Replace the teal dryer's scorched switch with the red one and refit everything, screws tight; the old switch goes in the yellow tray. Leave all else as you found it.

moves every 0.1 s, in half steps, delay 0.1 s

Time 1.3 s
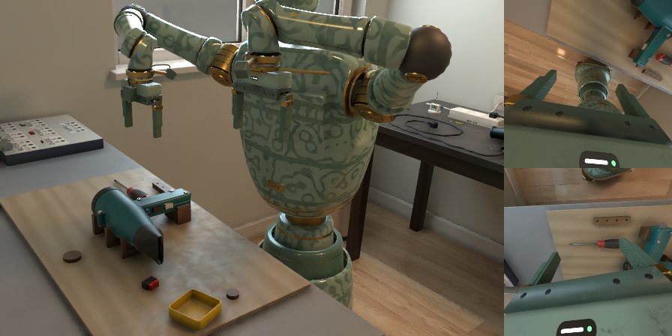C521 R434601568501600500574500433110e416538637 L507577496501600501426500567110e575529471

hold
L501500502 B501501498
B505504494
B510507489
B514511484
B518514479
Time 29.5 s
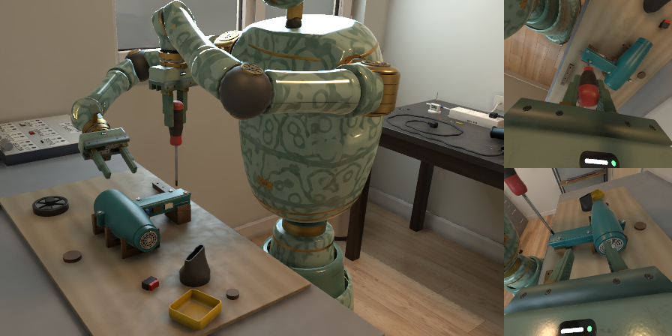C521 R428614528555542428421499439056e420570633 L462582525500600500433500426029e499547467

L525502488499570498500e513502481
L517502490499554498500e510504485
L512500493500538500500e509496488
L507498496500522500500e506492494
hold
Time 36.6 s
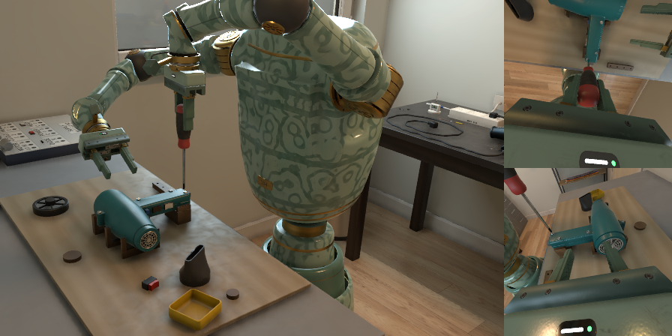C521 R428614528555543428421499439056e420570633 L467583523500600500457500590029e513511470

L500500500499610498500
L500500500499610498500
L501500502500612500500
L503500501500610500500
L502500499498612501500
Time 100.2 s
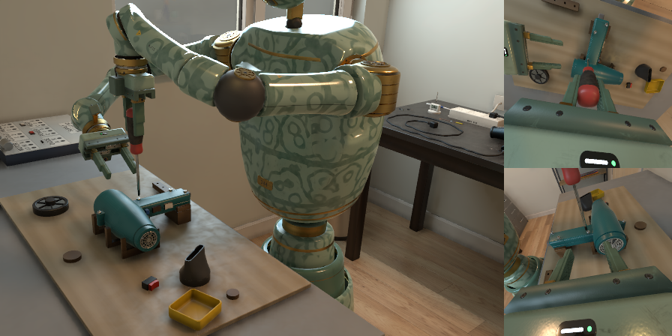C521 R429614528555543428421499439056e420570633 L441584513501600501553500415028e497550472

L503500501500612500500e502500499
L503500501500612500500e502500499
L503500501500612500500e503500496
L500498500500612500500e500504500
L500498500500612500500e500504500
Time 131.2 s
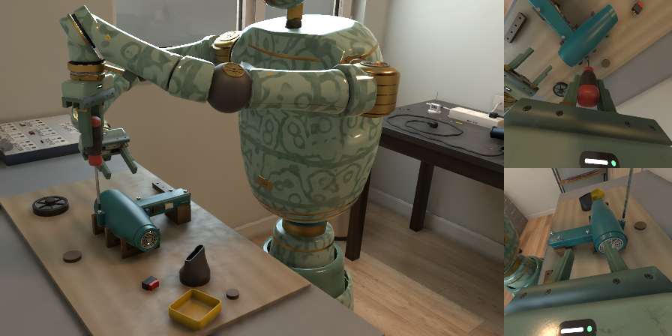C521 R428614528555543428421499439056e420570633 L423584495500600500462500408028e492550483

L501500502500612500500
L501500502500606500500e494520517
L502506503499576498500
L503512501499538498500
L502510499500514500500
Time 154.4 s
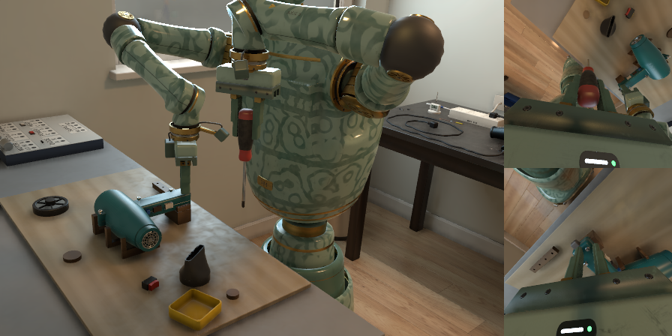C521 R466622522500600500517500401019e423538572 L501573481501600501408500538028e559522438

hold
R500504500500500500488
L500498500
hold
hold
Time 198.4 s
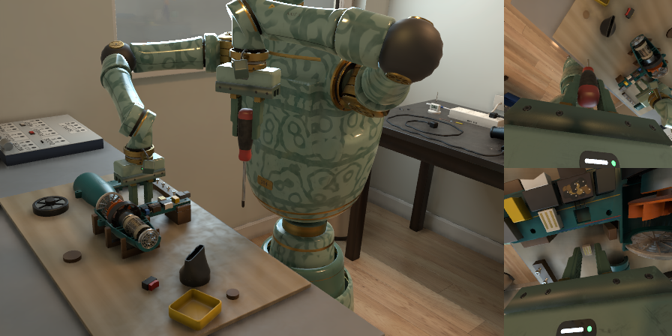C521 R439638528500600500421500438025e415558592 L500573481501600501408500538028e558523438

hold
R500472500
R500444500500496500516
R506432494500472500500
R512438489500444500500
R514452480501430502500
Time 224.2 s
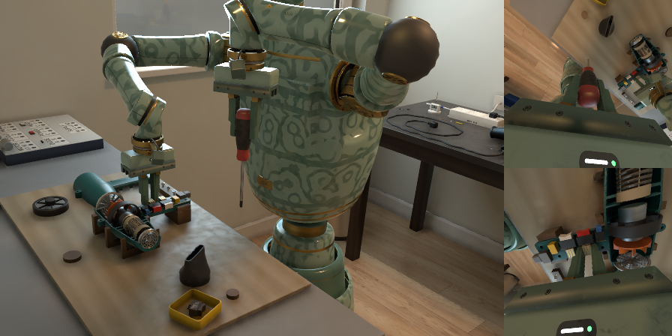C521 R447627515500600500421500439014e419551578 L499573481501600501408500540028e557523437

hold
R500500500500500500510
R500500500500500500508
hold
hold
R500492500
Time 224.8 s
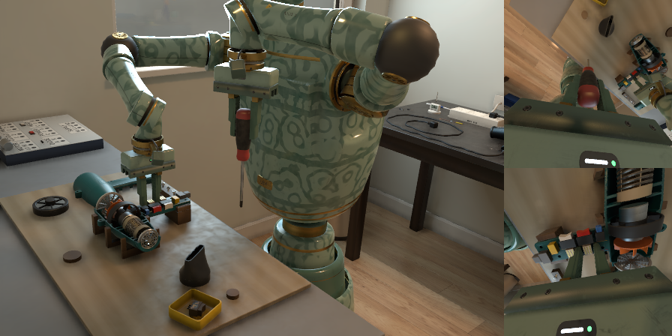C521 R447627515500600500421500439022e419551578 L499573481501600501408500540028e557523437

R500476500
R488462511
R468458532
R447466548
R433482561
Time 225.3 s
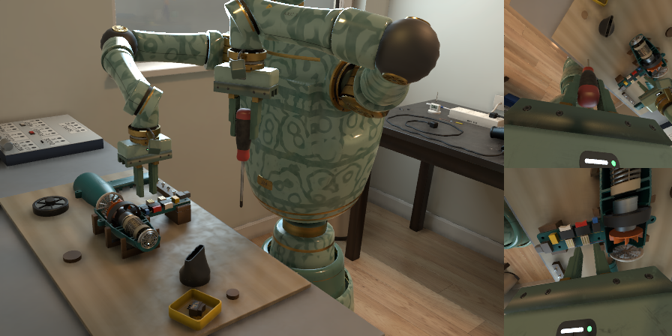C521 R443621518500600500421500439022e418546583 L500573481501600501408500540028e557523437

R426496565500500500540
R426504565500500500540
R426510565501500502540
R427518562501500502535
R435526555
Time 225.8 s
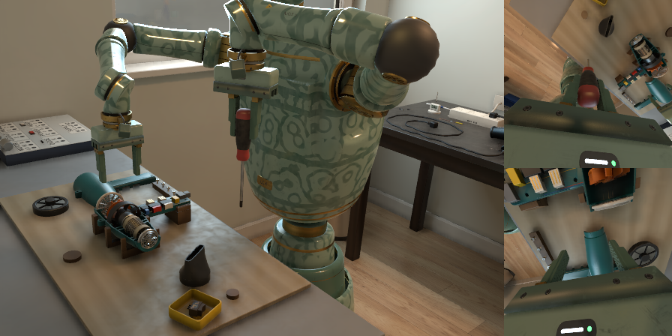C521 R424620534500600499421500439079e414545604 L499573481501600501408500540028e557523437

R451532544
R467530530
R479522519
R488514511
hold
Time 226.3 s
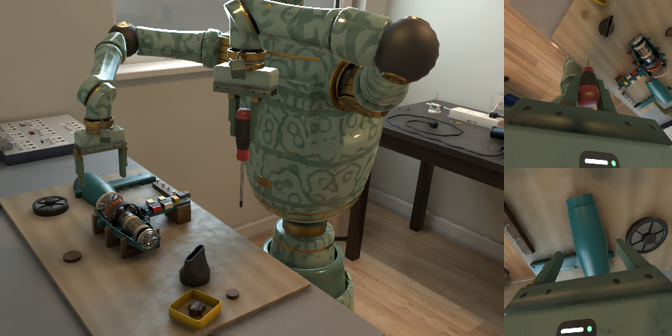C521 R412627545500600500421500439097e414548614 L499573481501600501408500540028e557523437

hold
hold
hold
hold
R500508500500500500492
R501520497
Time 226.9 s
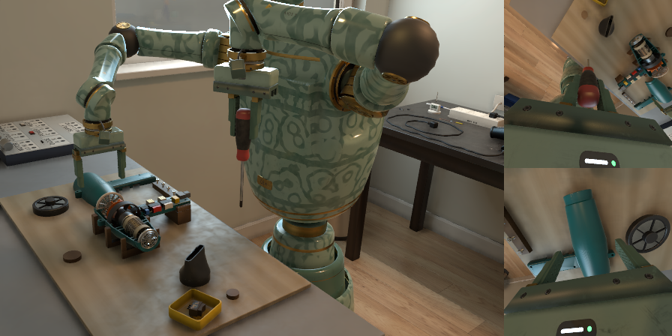C521 R411628546500600500421500439097e414549614 L499573481501600500408500540028e557523437

R501532497
R501538497
R500536500
R500528500
R500518500
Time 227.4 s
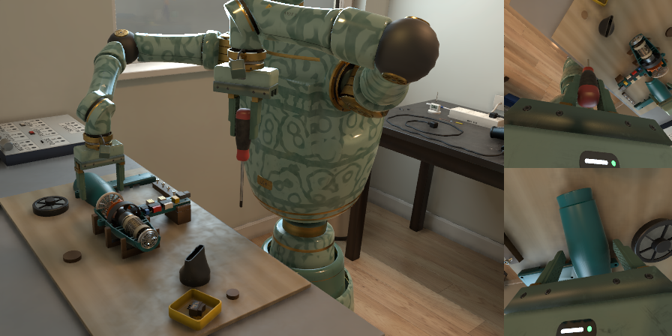C521 R411637545500600500421500439089e414553612 L499573481501600501408500540028e557523437

R500512500
hold
hold
R501498502500500500460
R501498502500500500460
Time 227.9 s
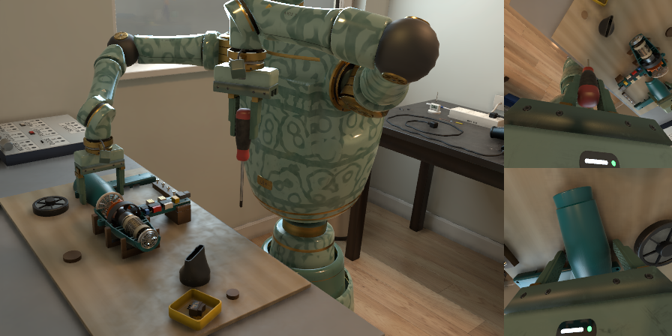C521 R411639545500600500421500439089e414555611 L499573481501600501408500540028e557523437

R501500502500500500460
R502500499500500500490
R502498499500500500490
R501490502500500500490
R501476502
R500448500
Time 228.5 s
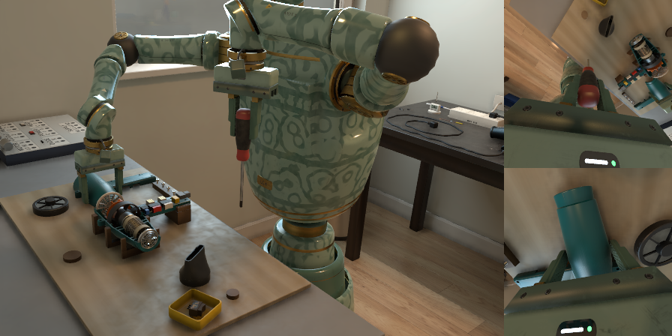C521 R411639545500600500421500439079e414554611 L499573481501600501408500540028e557523437

R502422499
R508412489
R514418476
R521434456
R529452438
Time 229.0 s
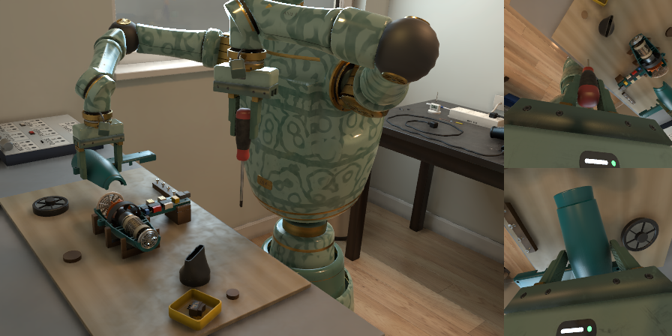C521 R412620542499600500421499439079e414545612 L499573482501600500408500540028e557523437

R534468426
R536482422
R537494419
R536500422
R532502434
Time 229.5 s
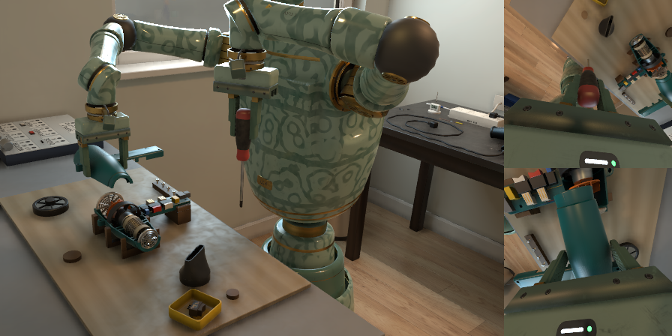C521 R421612523500600500421500439079e416542593 L499573481501600500408500540028e557523437

R526500449
R517500465
R511500478
R505500488
R503500496
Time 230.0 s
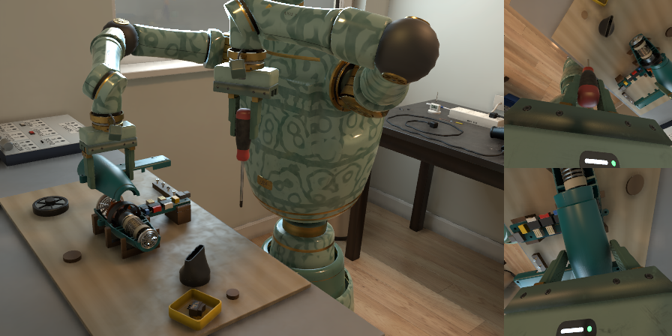C521 R427613510500600500421500439079e419543580 L499573481501600500408500540028e557523437

hold
R501498502
hold
hold
R513498486
R527498466
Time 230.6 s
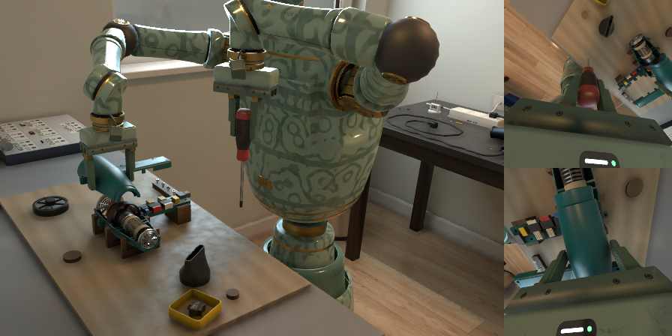C521 R427613509500600500421500439079e419543580 L499573481501600501408500540028e557523437

R541500447
R550504438
R548518438
R540532450
R523530471
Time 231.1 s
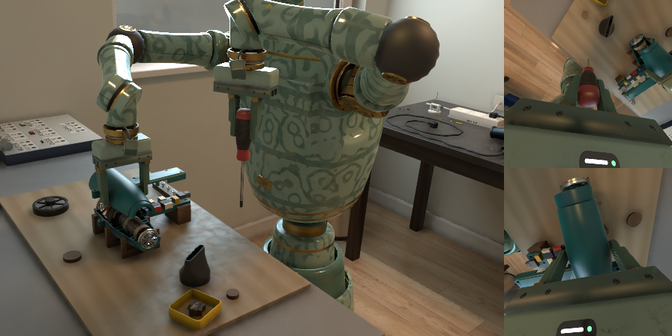C521 R438616494500600500421500439079e426545565 L500573481501600500408500540028e557523437

R507522492
R500518500
R501516502
R501510502
R501502502
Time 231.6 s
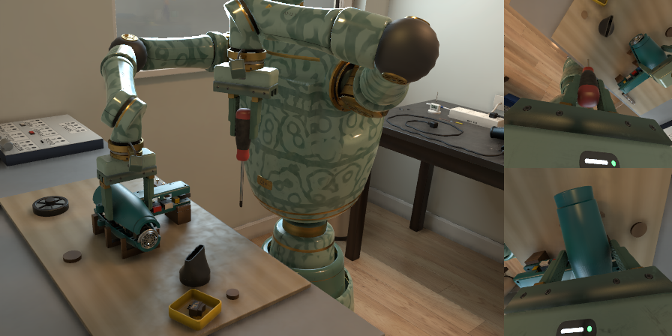C521 R440622492500600500421500439079e428550561 L499573481501600501408500540028e557523437

hold
hold
hold
R500504500
R500512500
R501516502
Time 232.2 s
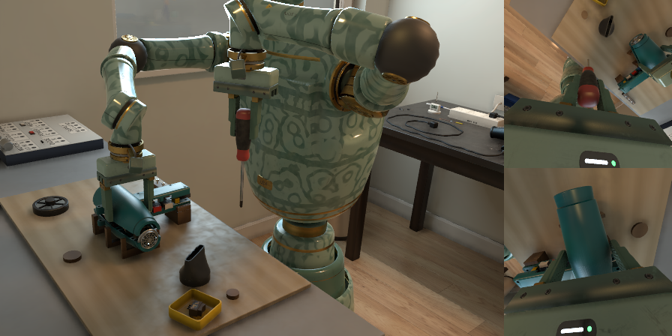C521 R440623492500600500421500439079e428550561 L499573481501600501408500540028e557523437

R501514502500502500500
R501508502
hold
hold
R500502500
R500506500
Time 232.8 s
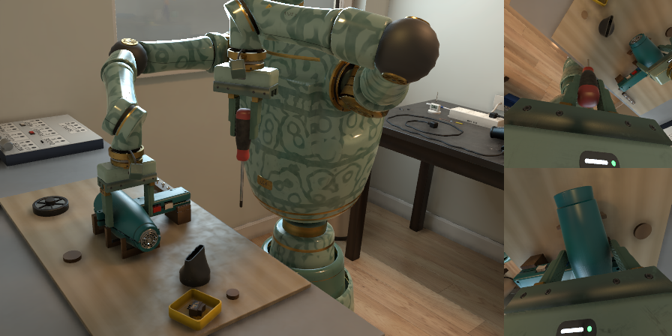C521 R440626492500600500420500440079e428552561 L499573481501600501408500540028e557523437

hold
R501500502500500500513
R501500502
hold
hold
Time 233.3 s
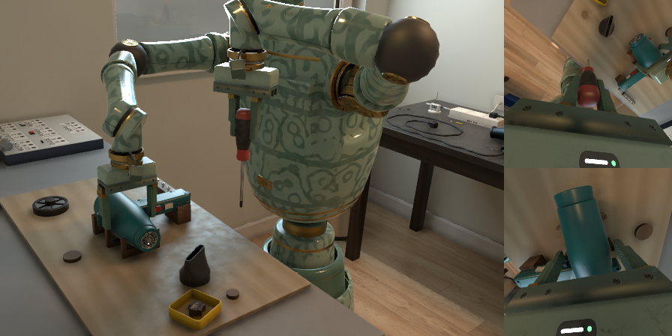C521 R440627492500600500420500440092e428553561 L499573481501600501408500540028e557523437

R500494500
R500476500
R503454505500496500500
R510446529500476500500
R518448556500452500500
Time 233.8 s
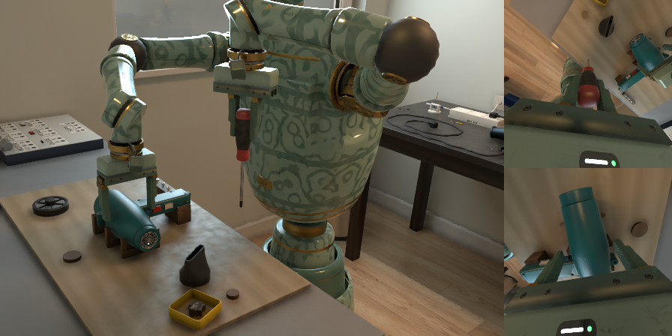C521 R440620493500600500423500437092e428550561 L499573481501600501408500540028e557523437

R524468579500432500500
R527490593502422499460
R529504596502418499460
R530512598503416501460
R530518598503418501467
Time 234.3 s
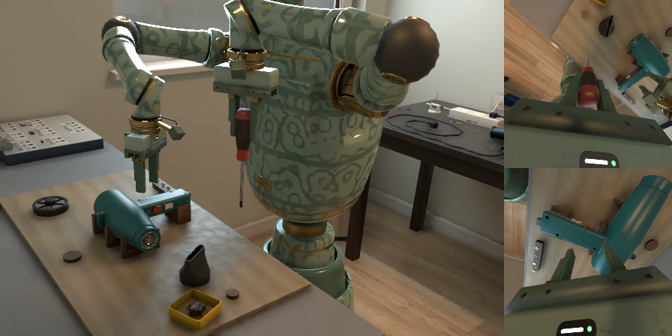C521 R447615515500600499479499402051e420541578 L499573481501600501408500540028e557523437

R531526600502420499500
R530538598503424498500
R528546590502430499500
R522546572502446499500
R518540556503462501500
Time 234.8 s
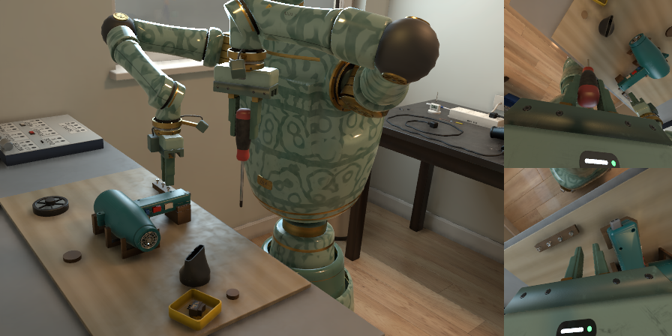C521 R455625540500600499546499411019e416541593 L499573481501600501408500540028e557523437

R513530539503474501500
R507520524502484499500
R504510511
R503502505500498500500
hold
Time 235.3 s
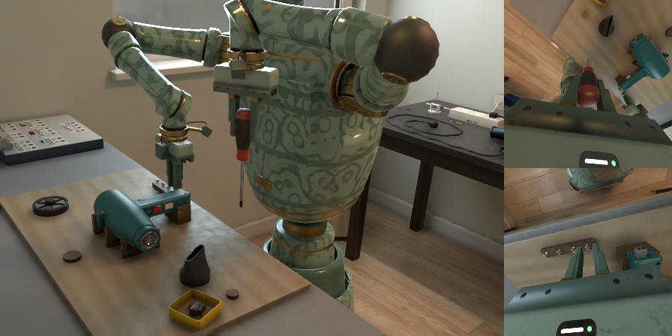C521 R457631547500600500561500421019e415543597 L499573481501600500408500540028e557523437

hold
hold
R497508499
R496518500
R497520502
R498514501
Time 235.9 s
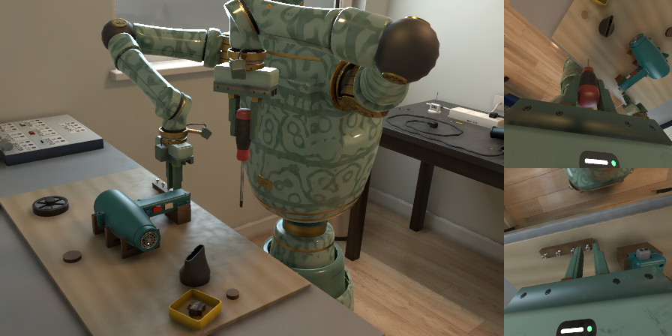C521 R457633547500600500561500421019e415545596 L499573481501600500408500540028e557523437

R500508500
R502502499500500500488
hold
hold
hold
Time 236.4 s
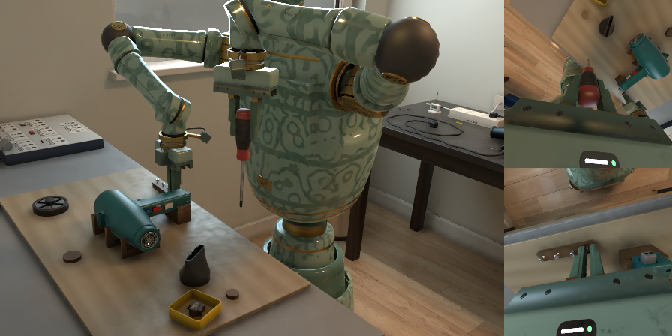C521 R456635547500600500561500421008e415546596 L499573481501600501408500540028e557523437

R501498502
R501492502500500500497
R501484502
R500478500
R502466499
R507434487
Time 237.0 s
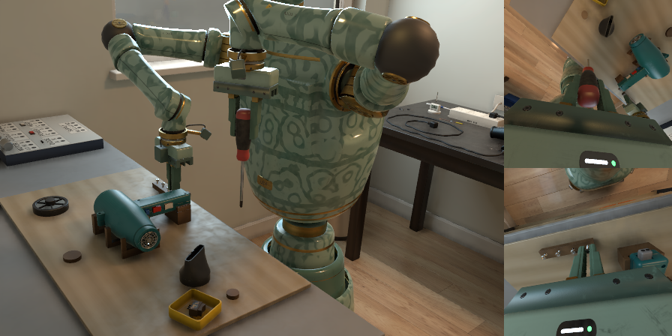C521 R456632547500600500561500421008e415544597 L499573481501600501408500540028e557523437

R513410470
R526424440
R536454413
R535482411
R529498426
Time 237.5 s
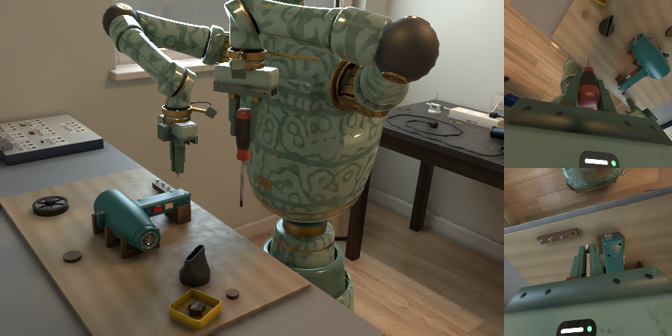C521 R461615535500600500561500421008e419534587 L500573482501600500408500540028e557523437

R523504451
R515502469
R506500483
hold
hold
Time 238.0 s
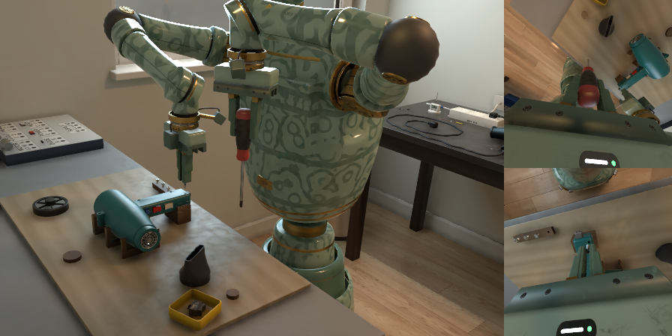C521 R466615522500600500561500421008e423535574 L499573481501600500408500540028e557523437

R501500502
hold
hold
R503510501
R503518501
R503518501
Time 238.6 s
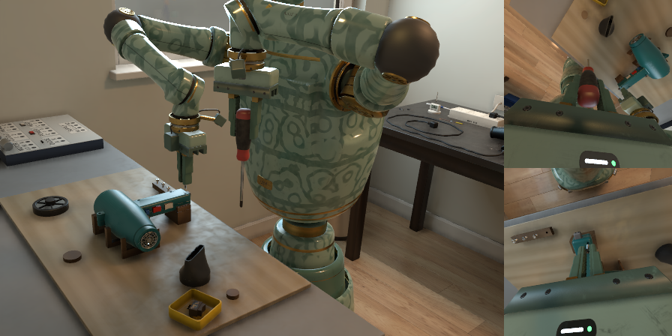C521 R467617522500600500561500421008e423536574 L499573481501600501408500540028e557523437

R500512500
hold
R501500502
hold
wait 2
R500510500
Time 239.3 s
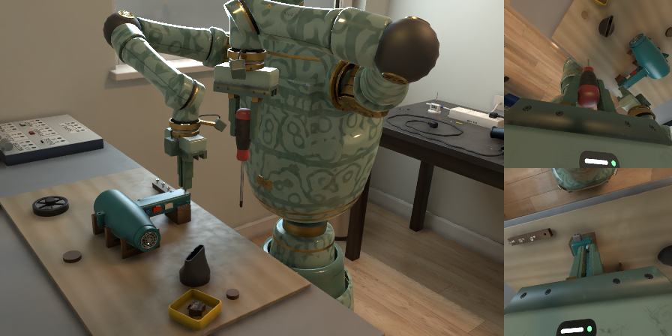C521 R467619522500600500561500421008e423537573 L499573481501600501408500540028e557523437

R500518500
R503512501
R501504502499500503509
R501500502
R501498502500500500500
